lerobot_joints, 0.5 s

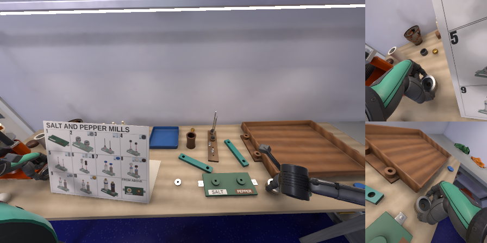R joints 96 64 -120 129 38 -88 141, 412 -269 25, 15 8 -99, 48 -88 0, 29, tips 15 14 125, 15 72 126, 6 44 69, -10 40 61, -21 40 56. L joints -20 34 61 94 59 -73 -14, 276 659 28, 8 -15 -99, -88 -48 0, 30, tips 15 -13 124, 15 -73 125, 6 -44 69, -10 -40 61, -21 -40 55. Torso joints 287. Base. Camera 123 20 506, 77 19 -61, 22 -98 -2
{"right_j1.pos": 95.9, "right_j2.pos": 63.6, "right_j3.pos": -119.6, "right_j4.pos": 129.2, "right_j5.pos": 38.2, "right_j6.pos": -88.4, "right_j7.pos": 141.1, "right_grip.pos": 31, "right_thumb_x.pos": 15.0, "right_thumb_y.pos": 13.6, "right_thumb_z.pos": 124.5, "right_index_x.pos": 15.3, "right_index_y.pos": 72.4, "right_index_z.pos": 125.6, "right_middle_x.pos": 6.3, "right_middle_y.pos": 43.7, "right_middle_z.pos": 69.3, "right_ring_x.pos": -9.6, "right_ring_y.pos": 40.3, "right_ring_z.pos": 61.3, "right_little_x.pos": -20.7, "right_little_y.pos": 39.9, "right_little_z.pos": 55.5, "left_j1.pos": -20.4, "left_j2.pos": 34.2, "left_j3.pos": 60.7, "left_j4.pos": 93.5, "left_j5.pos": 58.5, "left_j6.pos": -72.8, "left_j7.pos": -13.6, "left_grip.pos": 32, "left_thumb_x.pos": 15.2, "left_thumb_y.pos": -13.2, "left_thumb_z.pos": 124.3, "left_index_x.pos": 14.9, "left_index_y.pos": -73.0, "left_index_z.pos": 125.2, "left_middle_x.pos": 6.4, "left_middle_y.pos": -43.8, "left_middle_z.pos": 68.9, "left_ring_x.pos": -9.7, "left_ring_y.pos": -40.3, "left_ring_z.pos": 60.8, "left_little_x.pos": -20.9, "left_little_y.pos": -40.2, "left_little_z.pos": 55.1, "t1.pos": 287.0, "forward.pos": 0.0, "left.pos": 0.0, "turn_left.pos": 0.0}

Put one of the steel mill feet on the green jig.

{"right_j1.pos": 98.3, "right_j2.pos": 67.1, "right_j3.pos": -118.6, "right_j4.pos": 131.9, "right_j5.pos": 38.9, "right_j6.pos": -88.1, "right_j7.pos": 136.1, "right_grip.pos": 15, "right_thumb_x.pos": 16.0, "right_thumb_y.pos": 31.2, "right_thumb_z.pos": 122.3, "right_index_x.pos": 17.0, "right_index_y.pos": 55.6, "right_index_z.pos": 122.2, "right_middle_x.pos": 6.3, "right_middle_y.pos": 43.7, "right_middle_z.pos": 64.4, "right_ring_x.pos": -9.5, "right_ring_y.pos": 41.1, "right_ring_z.pos": 56.6, "right_little_x.pos": -21.0, "right_little_y.pos": 40.7, "right_little_z.pos": 52.3, "left_j1.pos": -20.9, "left_j2.pos": 35.9, "left_j3.pos": 63.0, "left_j4.pos": 96.4, "left_j5.pos": 59.5, "left_j6.pos": -76.6, "left_j7.pos": -11.4, "left_grip.pos": 16, "left_thumb_x.pos": 16.1, "left_thumb_y.pos": -29.7, "left_thumb_z.pos": 122.3, "left_index_x.pos": 16.4, "left_index_y.pos": -57.5, "left_index_z.pos": 122.0, "left_middle_x.pos": 6.4, "left_middle_y.pos": -43.9, "left_middle_z.pos": 64.0, "left_ring_x.pos": -9.7, "left_ring_y.pos": -40.3, "left_ring_z.pos": 57.8, "left_little_x.pos": -21.2, "left_little_y.pos": -41.0, "left_little_z.pos": 52.0, "t1.pos": 287.1, "forward.pos": 0.0, "left.pos": 0.0, "turn_left.pos": 0.0}
